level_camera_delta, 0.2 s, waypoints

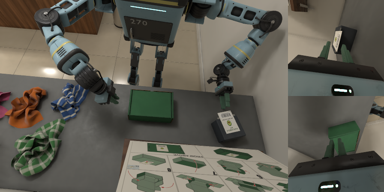R -115 731 336, 41 91 -3, 9 -1 100, 13. L 462 807 345, -5 13 -99, -3 99 13, 36. Base. Camera 896, 3 90 44, 100 -3 0

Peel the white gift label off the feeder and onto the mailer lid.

R500500500 L500506478501500500464 B500500500
